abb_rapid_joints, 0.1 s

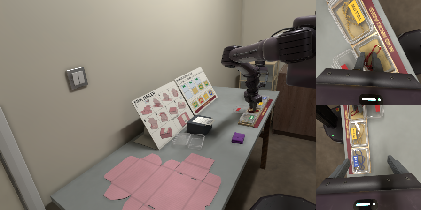R joints 100 56 -127 65 -67 42 -5, 499 -409 145, -11 41 -91, 97 25 0, 102. L joints 80 -12 -117 72 -45 -5 64, 409 -193 37, 8 -30 -95, -93 32 -18, 19. Torso joints 797. Base. Camera -194 1015 605, 76 -54 -36, -61 -78 -11
T_ROB_R: MoveAbsJ [99.9,56.1,-127.3,64.8,-67.4,41.9,-5.0], vmax, fine, tool0;
T_ROB_R: g_MoveTo 101.7;
T_ROB_L: MoveAbsJ [80.1,-11.6,-117.3,72.4,-45.0,-5.3,64.4], vmax, fine, tool0;
T_ROB_L: g_MoveTo 19.1;
Set_torso [797.1];
Set_base [0.0,0.0,0.0];

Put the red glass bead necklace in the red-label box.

T_ROB_L: MoveAbsJ [80.3,-11.4,-117.2,72.7,-45.2,-5.4,64.5], vmax, fine, tool0;
T_ROB_L: g_MoveTo 19.2;
